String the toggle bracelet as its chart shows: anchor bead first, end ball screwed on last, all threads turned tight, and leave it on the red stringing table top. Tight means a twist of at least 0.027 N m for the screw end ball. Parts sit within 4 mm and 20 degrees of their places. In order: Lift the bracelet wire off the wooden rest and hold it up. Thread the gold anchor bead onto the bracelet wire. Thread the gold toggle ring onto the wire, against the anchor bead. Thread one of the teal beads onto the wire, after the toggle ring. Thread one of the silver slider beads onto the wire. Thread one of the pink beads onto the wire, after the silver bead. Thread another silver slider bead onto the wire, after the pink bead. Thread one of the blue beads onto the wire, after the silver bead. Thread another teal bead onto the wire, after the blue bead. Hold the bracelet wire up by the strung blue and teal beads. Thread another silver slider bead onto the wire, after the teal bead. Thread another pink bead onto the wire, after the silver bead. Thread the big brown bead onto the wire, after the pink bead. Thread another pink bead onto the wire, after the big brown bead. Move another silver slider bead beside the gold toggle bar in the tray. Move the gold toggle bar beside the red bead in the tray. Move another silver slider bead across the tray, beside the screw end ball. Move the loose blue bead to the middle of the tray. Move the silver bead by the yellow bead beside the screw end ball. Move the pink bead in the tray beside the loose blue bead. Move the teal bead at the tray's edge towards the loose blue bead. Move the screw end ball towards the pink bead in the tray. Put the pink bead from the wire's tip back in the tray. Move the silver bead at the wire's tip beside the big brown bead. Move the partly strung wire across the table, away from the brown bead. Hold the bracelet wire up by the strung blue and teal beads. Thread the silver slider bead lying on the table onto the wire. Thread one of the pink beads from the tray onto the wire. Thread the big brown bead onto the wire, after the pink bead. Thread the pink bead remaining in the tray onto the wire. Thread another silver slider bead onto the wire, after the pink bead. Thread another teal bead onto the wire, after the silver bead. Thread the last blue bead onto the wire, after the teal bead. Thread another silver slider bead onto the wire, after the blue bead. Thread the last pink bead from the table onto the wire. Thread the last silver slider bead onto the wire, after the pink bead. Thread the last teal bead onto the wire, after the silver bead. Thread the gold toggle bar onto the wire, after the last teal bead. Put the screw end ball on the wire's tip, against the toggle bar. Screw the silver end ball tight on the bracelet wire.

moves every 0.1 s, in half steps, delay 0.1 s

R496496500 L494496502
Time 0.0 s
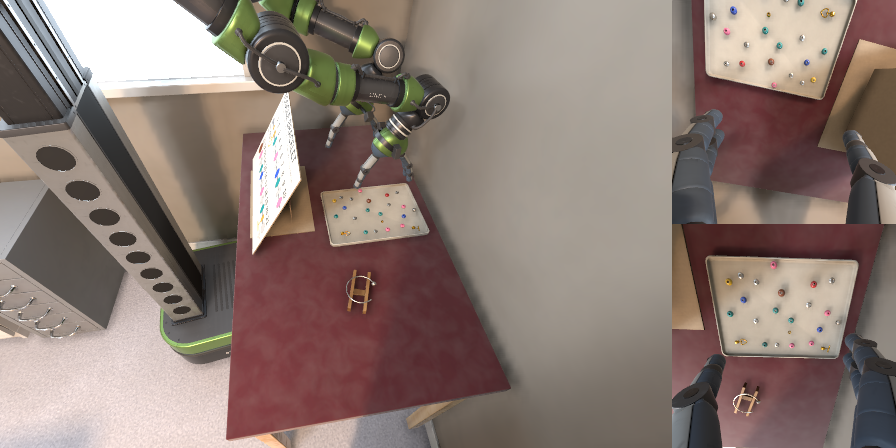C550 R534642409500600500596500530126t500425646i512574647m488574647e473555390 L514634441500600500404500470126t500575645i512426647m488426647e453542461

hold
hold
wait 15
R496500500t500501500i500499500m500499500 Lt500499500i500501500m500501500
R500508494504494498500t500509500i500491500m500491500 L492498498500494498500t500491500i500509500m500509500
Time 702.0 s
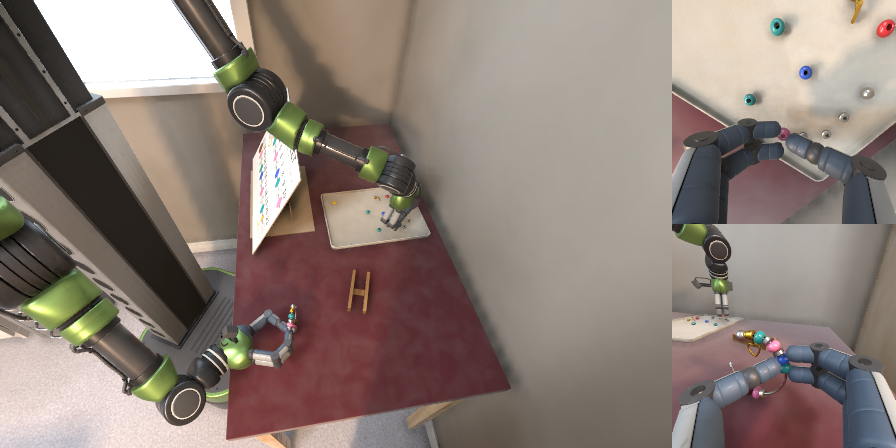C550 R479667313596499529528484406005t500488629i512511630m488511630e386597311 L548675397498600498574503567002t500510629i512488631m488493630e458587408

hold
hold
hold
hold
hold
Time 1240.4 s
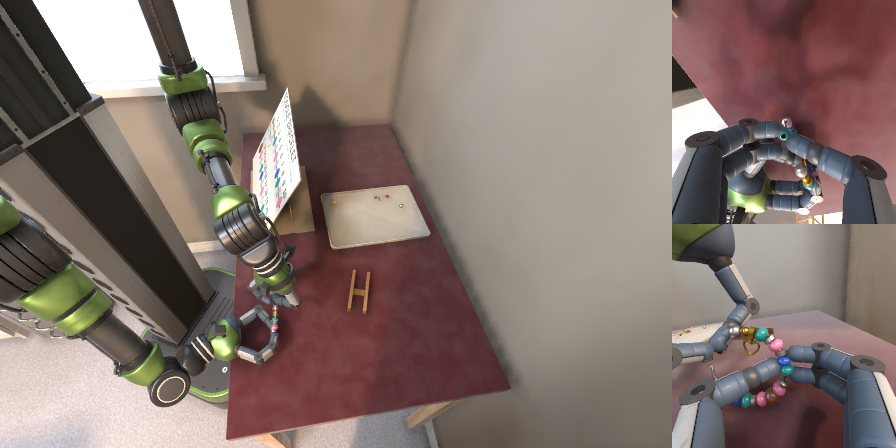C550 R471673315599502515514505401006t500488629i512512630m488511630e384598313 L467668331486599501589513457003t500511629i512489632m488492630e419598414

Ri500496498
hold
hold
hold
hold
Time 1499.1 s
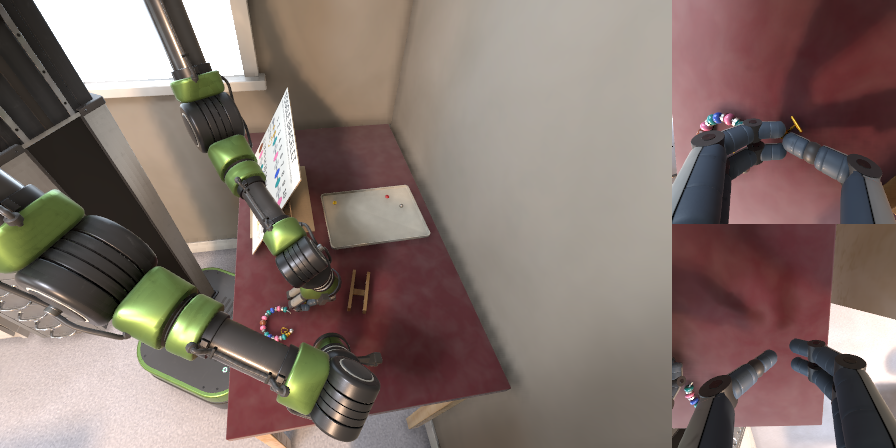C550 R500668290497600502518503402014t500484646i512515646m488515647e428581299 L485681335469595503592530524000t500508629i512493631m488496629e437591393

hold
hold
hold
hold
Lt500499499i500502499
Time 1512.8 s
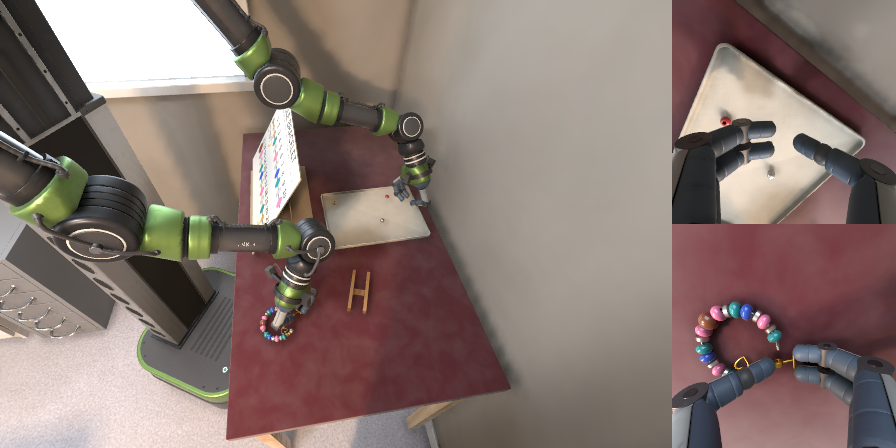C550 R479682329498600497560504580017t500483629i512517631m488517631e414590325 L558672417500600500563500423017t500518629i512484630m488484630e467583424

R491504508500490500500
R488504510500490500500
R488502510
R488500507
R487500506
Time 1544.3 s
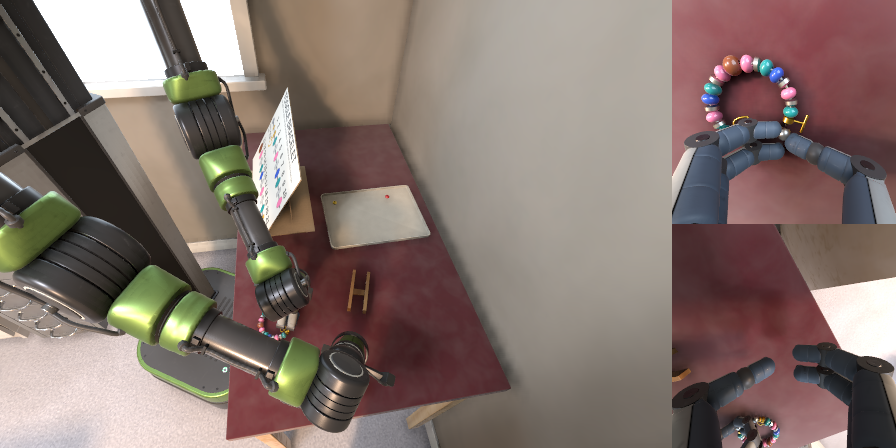C550 R507670291500600501468501405017t500483630i512517631m488516631e425584301 L477683330490599497521505598001t500510628i512489631m488494629e440586380

hold
L491502505
L491502505
hold
Lt500499501i500506497m500501500
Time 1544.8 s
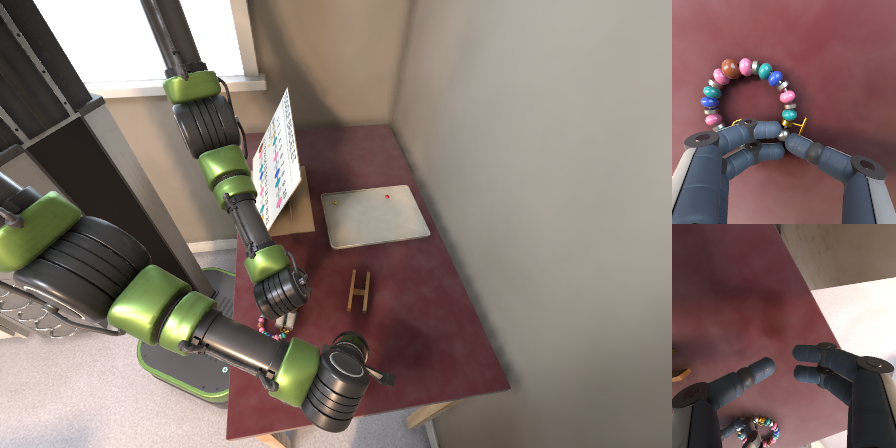C550 R507670291500600501468501405017t500483630i512517631m488516631e425584301 L476683330490599497521505598001t500510628i512489631m488494629e439586381

L495502504
hold
hold
hold
hold
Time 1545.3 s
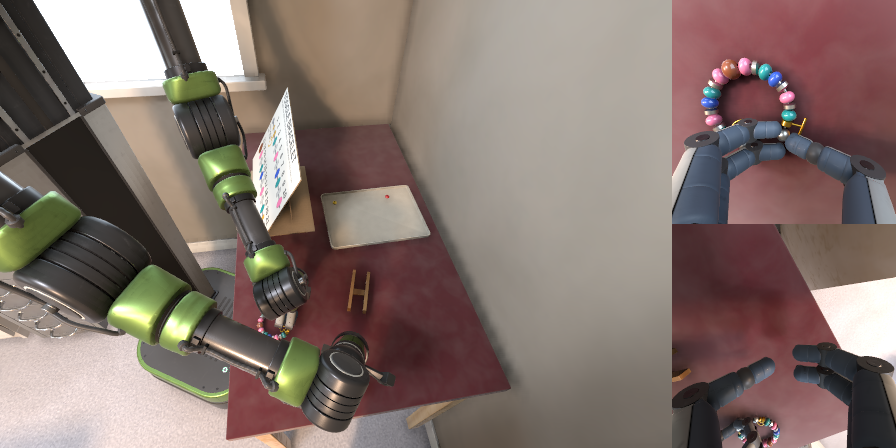C550 R507670291500600501468501405017t500483630i512517631m488516631e425584301 L476683330490599497521505598001t500510629i512489631m488495629e439586381

hold
hold
hold
hold
hold
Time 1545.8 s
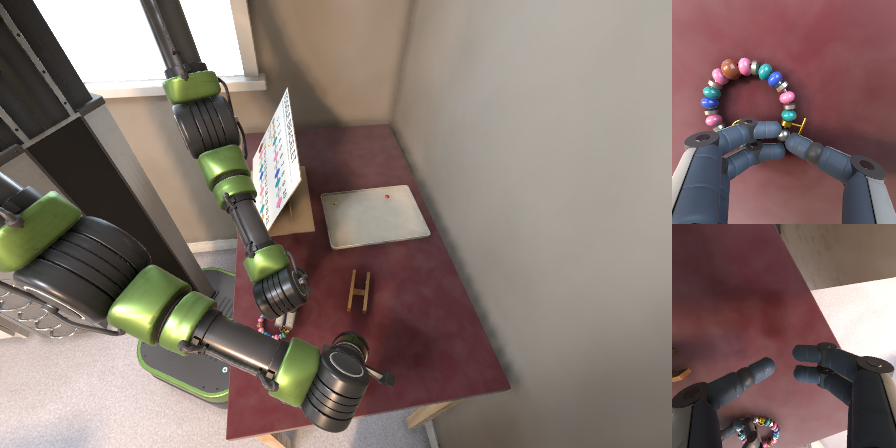C550 R507670291500600501468501405017t500483630i512517631m488516631e425584301 L476683330490599497521505598001t500510629i512489631m488495629e439586381

hold
hold
hold
hold
hold
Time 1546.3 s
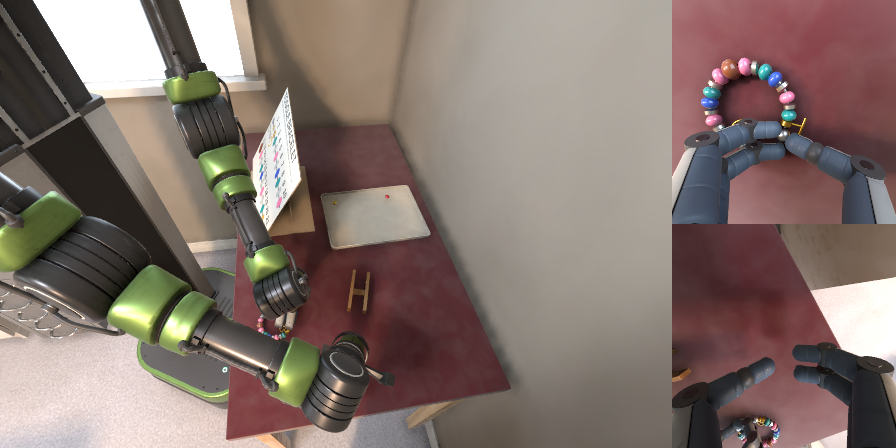C550 R507670291500600501468501405017t500483630i512517631m488516631e425584301 L476683330490599497521505598001t500510629i512489631m488495629e439586381

hold
hold
hold
hold
hold
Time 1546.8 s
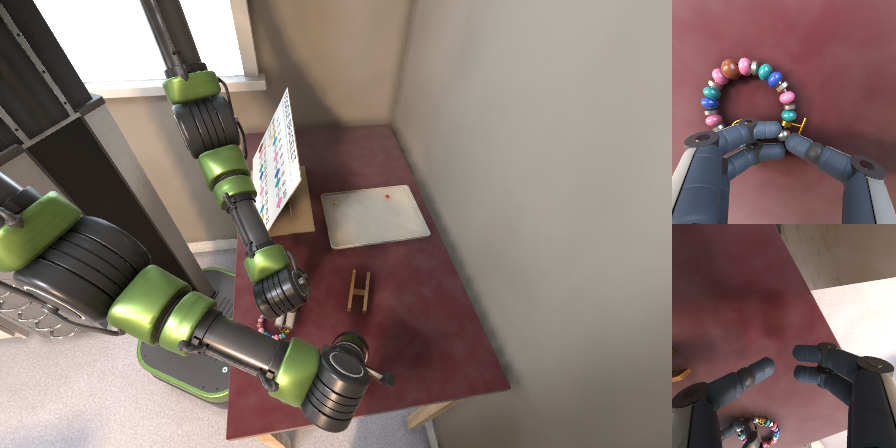C550 R507670291500600501468501405017t500483630i512517631m488516631e425584301 L476683330490599497521505598001t500510629i512489631m488495629e439586381

hold
hold
hold
L497502503
L498502501
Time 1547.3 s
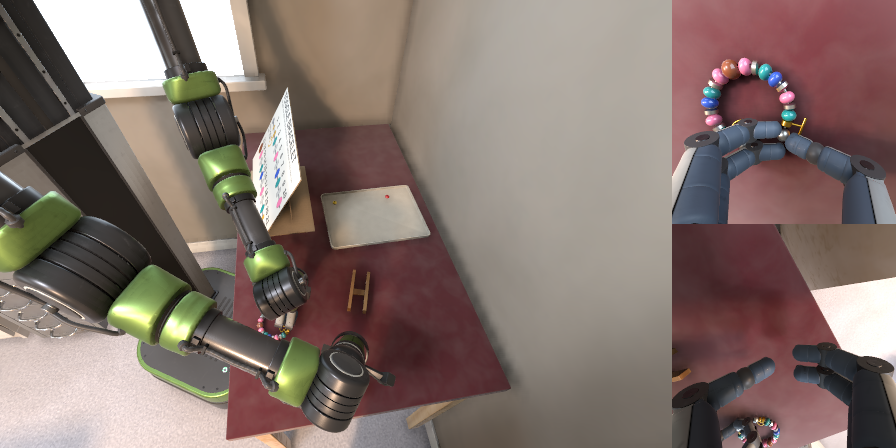C550 R507670291500600501468501405017t500483630i512517631m488516631e425584301 L476683330490599497521505598001t500510629i512489631m488495629e439586381

hold
L501502502
L503502500
hold
L504502499
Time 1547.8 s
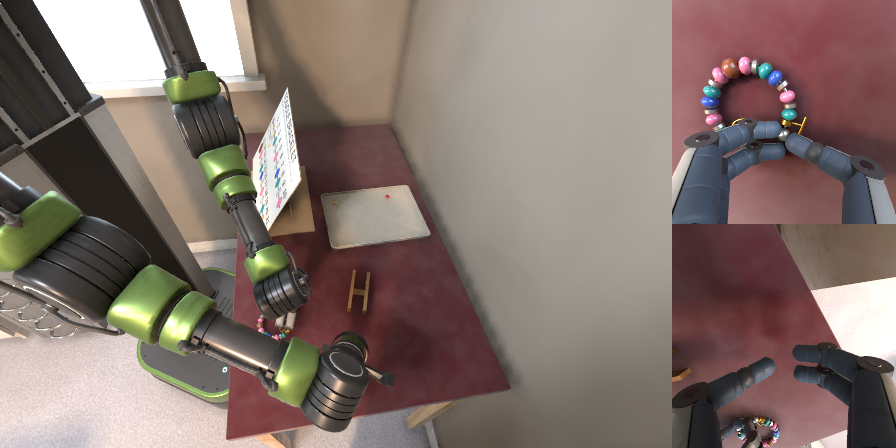C550 R507670291500600501468501405017t500483630i512517631m488516631e425584301 L476683330490599497521505598001t500510629i512489631m488495629e439586381

hold
hold
hold
hold
L501504502
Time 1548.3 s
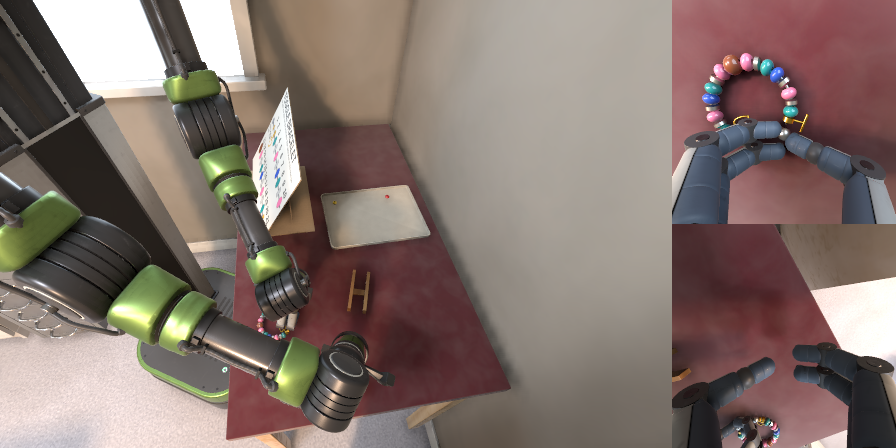C550 R507670291500600501468501405017t500483630i512517631m488516631e425584301 L476683330490599498521505598001t500510629i512489631m488495629e440586380

hold
L503504500
L503504500
L504502499
hold
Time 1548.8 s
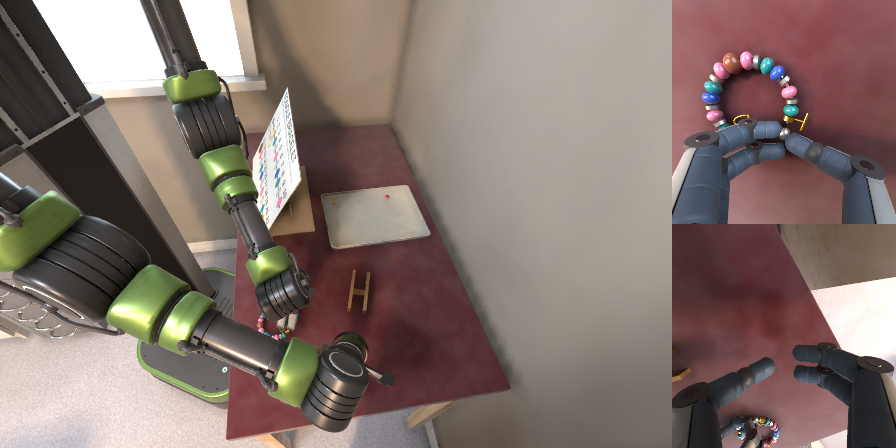C550 R507670291500600501468501405017t500483630i512517631m488516631e425584300 L477683330490599498521504598001t500510629i512489631m488495629e440585379

hold
L501500502
hold
L500498503
hold
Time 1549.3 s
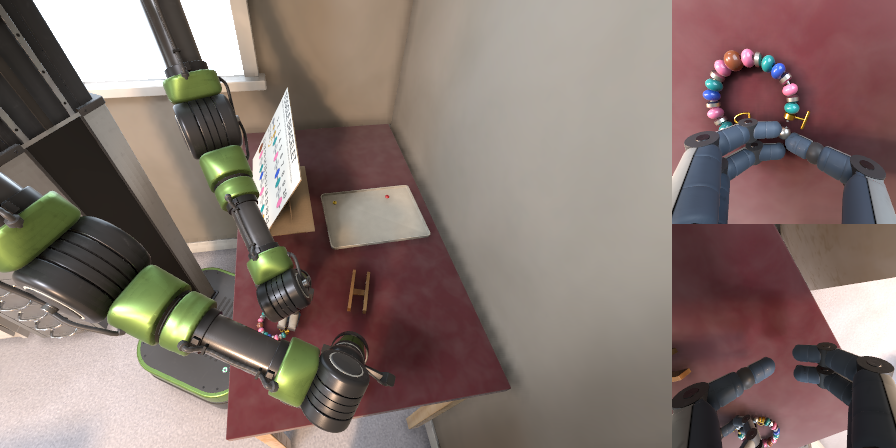C550 R507670291500600501468501405017t500483630i512517631m488516631e425584300 L477683330490599498521504598001t500510629i512489631m488495629e440585379

L498498501
hold
hold
L494498502
L493498503501498502500
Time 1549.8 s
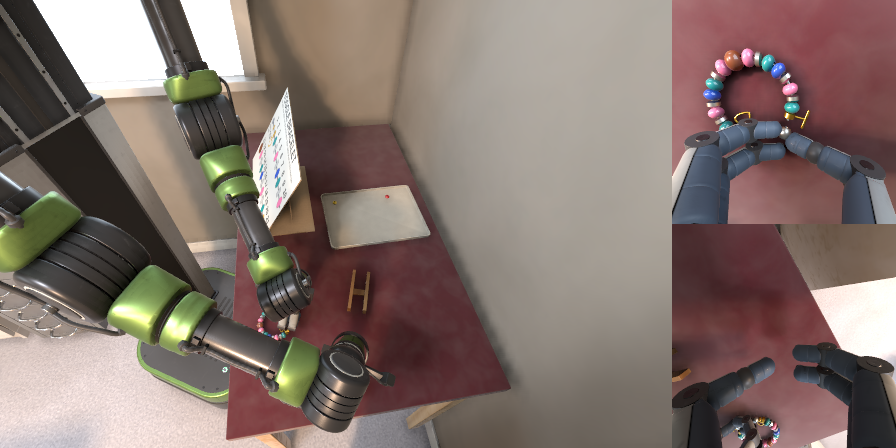C550 R507670291500600501468501405017t500483630i512517631m488516631e425584301 L477683330490599498521505598001t500510630i512489631m488495629e440585379

L491498505
L491498505
hold
hold
L497500503t500499499i500504498m500499501
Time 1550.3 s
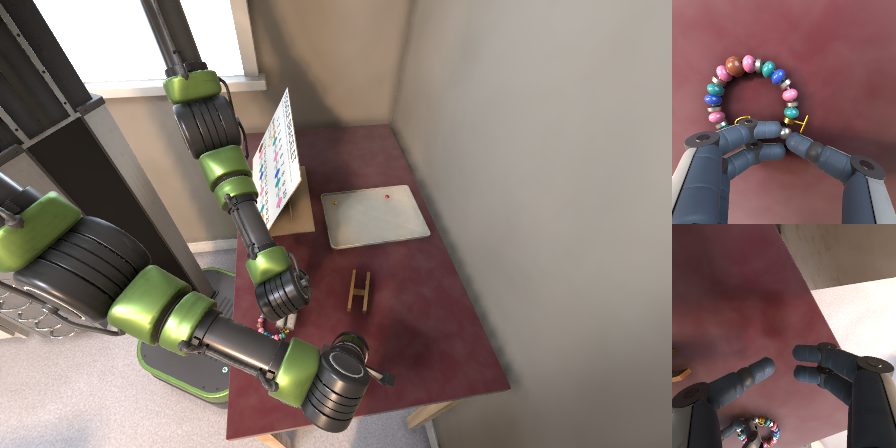C550 R507670291500600501468501405017t500483630i512517631m488516631e425584301 L476682330489599498520504598002t500511630i512489631m488495629e440585380

hold
hold
hold
hold
hold
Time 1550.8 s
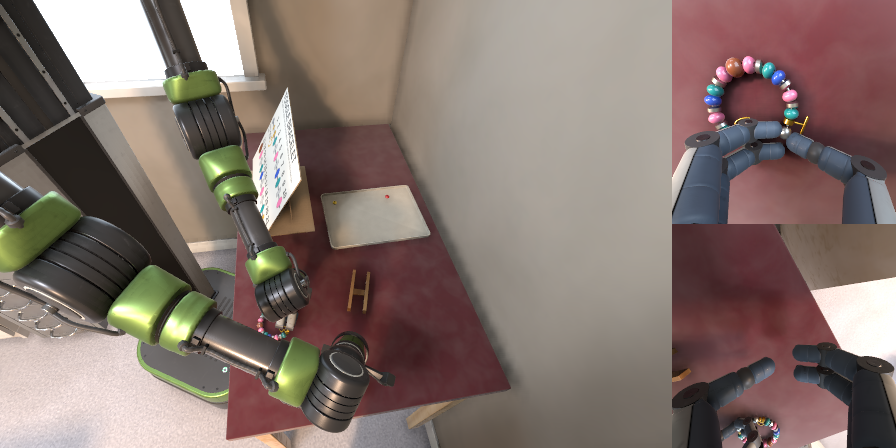C550 R507670291500600501468501405017t500483630i512517631m488516631e425584301 L476682330489599498520504598002t500511630i512489631m488494630e440585380

Lt500498499
hold
hold
hold
hold
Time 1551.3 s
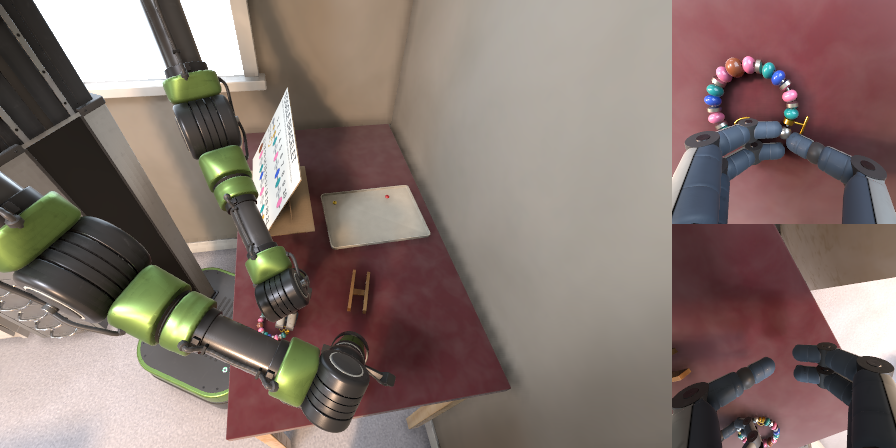C550 R507670291500600501468501405017t500483630i512517631m488516631e425584301 L476683330489599498520504598002t500511630i512489631m488494630e440586380

hold
hold
hold
hold
hold
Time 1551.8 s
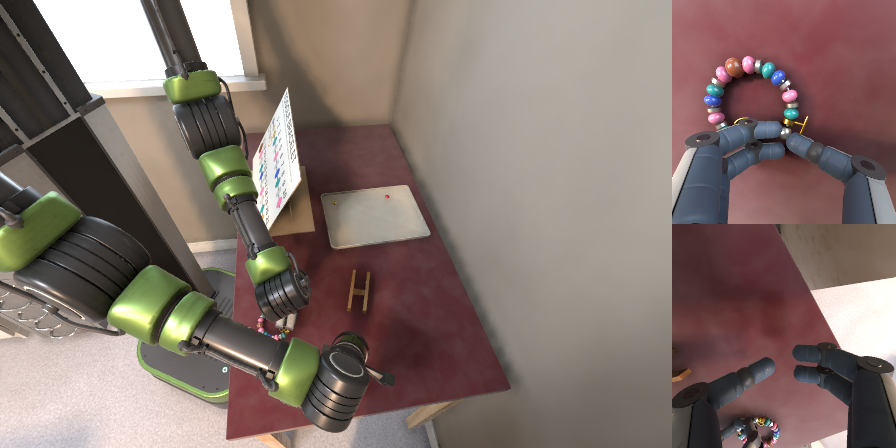C550 R507670291500600501468501405017t500483630i512517631m488516631e425584301 L476683330489599498520504598002t500511630i512489631m488494630e440586380

hold
hold
hold
hold
hold
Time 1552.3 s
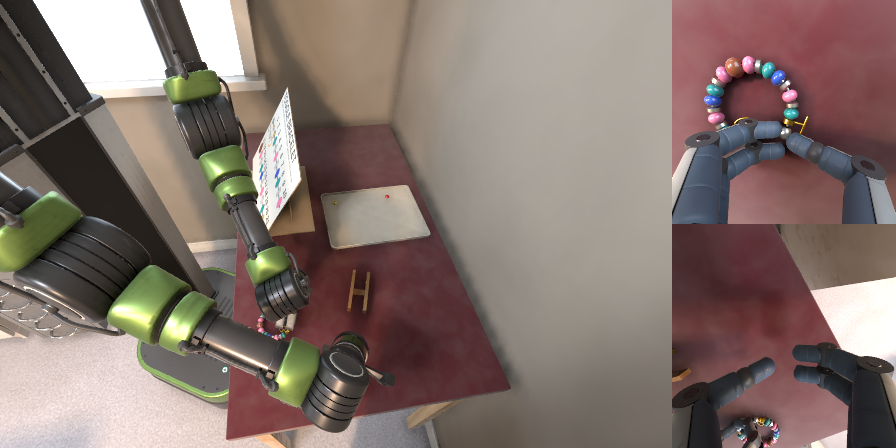C550 R507670291500600501468501405017t500483630i512517631m488516631e425584301 L476683330489599498520504598002t500511630i512489631m488494630e440585380

hold
hold
hold
hold
hold
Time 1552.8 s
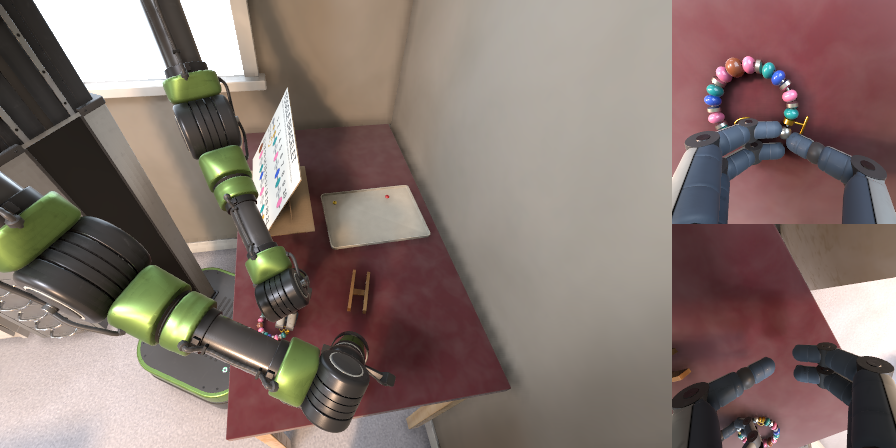C550 R507670291500600501468501405017t500483630i512517631m488516631e425584301 L476683330489599498520504598002t500511630i512489631m488494630e440585380

hold
hold
hold
hold
hold
